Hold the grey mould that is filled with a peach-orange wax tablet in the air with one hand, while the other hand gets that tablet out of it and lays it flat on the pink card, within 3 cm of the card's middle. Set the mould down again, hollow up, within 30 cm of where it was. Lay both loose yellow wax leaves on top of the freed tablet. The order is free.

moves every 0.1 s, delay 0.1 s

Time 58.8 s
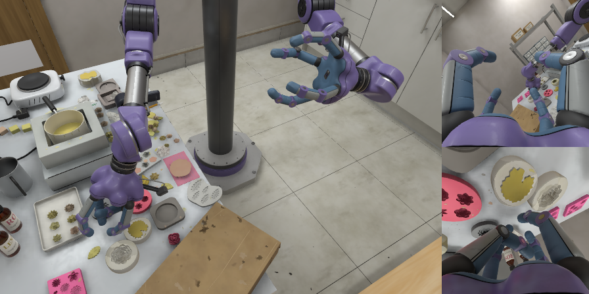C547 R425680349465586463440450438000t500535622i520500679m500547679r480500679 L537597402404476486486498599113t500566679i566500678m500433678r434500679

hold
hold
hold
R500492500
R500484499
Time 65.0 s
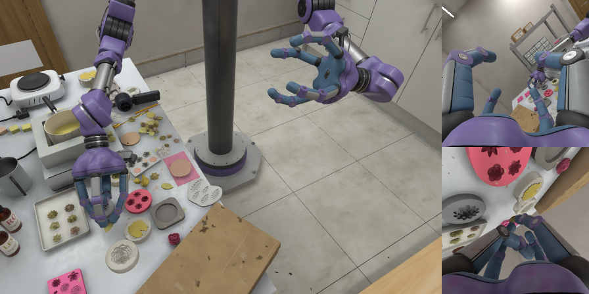C547 R430675355520564426519423439000t500534620i512499681m500547679r488500681 L537597402404476486486498599113t500566679i566500678m500433678r434500679

R530503543500485500500
R530502542501486499500
R529500542501486499500
R529499543501486499500
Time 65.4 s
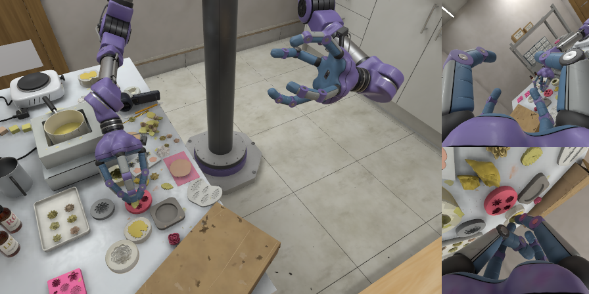C547 R443675373533565431531424443000t500534620i512499681m500547679r488500681 L537597402404476486486498599113t500566679i566500678m500433678r434500679

R529498543500487499500
R528498542500487499500
R526497541501487498500
R524497538501488498500
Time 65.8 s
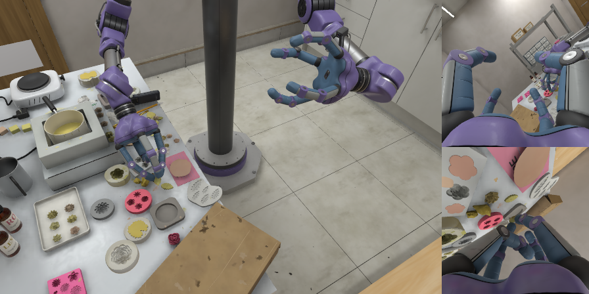C547 R454674391545564438540424449000t500534620i512499681m500547679r488500681 L537597402404476486486498599113t500566679i566500678m500433678r434500679

R521501533501490498500
R517506528501492499500
R511513519500494499500
R506519509
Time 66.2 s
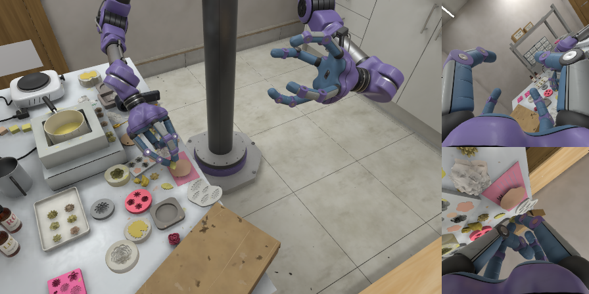C547 R462676403553564444545423454000t500534620i512499681m500547679r488500681 L537597402404476486486498599113t500566679i566500678m500433678r434500679

R502521503
R500517500
R500512500
hold
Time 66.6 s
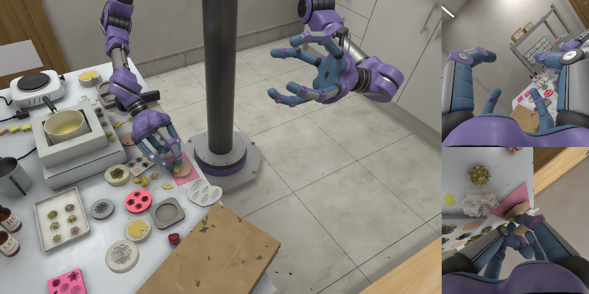C547 R462683404554564445544423454000t500534620i512499681m500547679r488500681 L537597402404476486486498599113t500566679i566500678m500433678r434500679

hold
hold
Rt500501502i504500501r496500501
Ri506500501r494500501
hold
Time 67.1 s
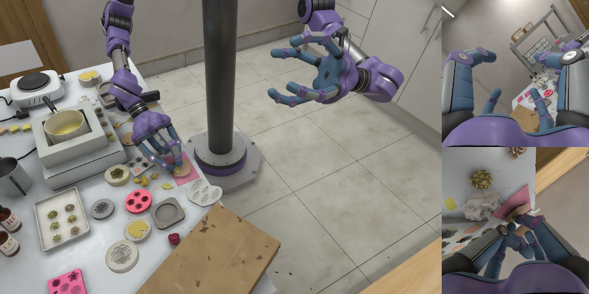C547 R462683404554564445544423454000t500534622i514499681m500547679r486501681 L537597402404476486486498599113t500566679i566500678m500433678r434500679

Ri506500501r494500501
Rt500500498i505501500r495500500
Rt500499498i504501500r495500500
hold
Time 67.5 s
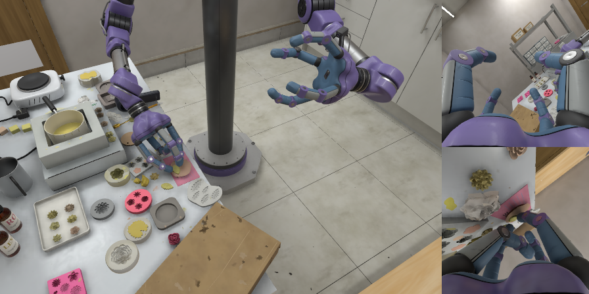C547 R462683404554564445544423454000t500534620i521500682m500547679r480501682 L537597402404476486486498599113t500566679i566500678m500433678r434500679

Ri501500499r499500499
Rt500500501
Rt500501502i499500498r501499498
Ri499500498r502499498
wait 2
R500493500
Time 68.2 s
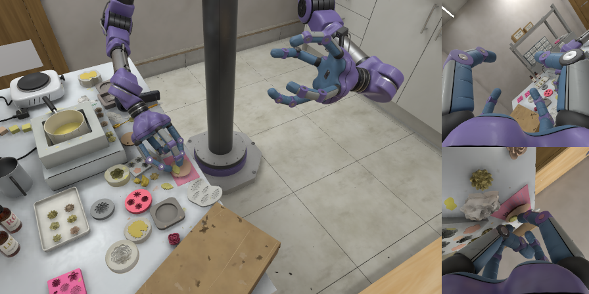C547 R462683404554564445544423454000t500535622i520500679m500547679r480500679 L537597402404476486486498599113t500566679i566500678m500433678r434500679

R499484500
R499477498501498500500
R499475495501496501500
R496482487502493503500t500500499
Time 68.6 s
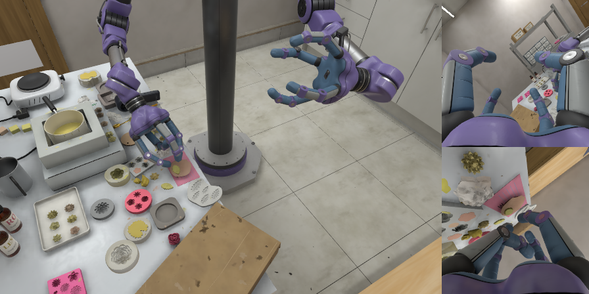C547 R462675403555565447546424455000t500535622i520500679m500547679r480500679 L537597402404476486486498599113t500566679i566500678m500433678r434500679

R494491481504489505500
R492497477504486506500
R492498477504486505500
R493499479503486505500
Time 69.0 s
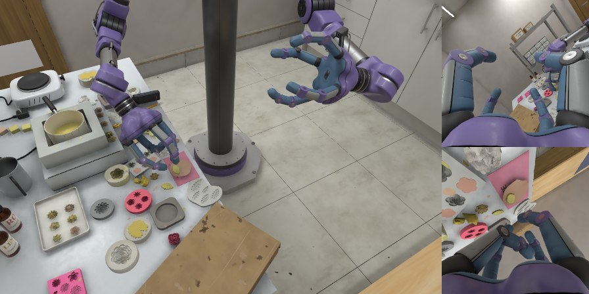C547 R459673395558571460559430461000t500535621i520500679m500547679r480500679 L537597402404476486486498599113t500566679i566500678m500433678r434500679

R494499481503487504500
R495500484503489504500t500500501
R496503486503491504500t500499500
R498509491502494503500t500499499
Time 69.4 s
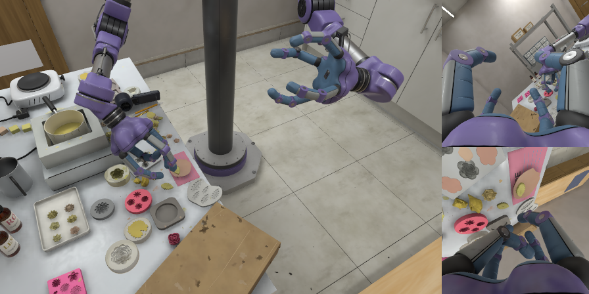C547 R457673388560576473569434469000t500535622i520500679m500547679r480500679 L537597402404476486486498599113t500566679i566500678m500433678r434500679

R499515495
R499517499
R500514499499500500500t500501501
R500508500
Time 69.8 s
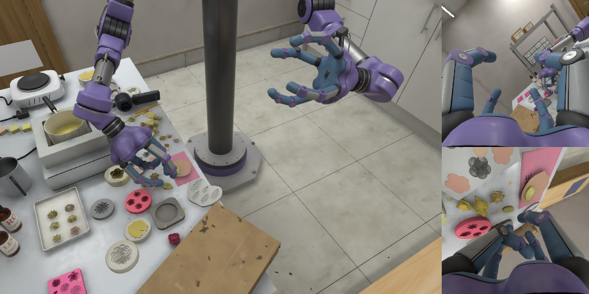C547 R457679387560576475570435470000t500534621i520500679m500547679r480500679 L537597402404476486486498599113t500566679i566500678m500433678r434500679

R500502500500500500500
hold
hold
hold
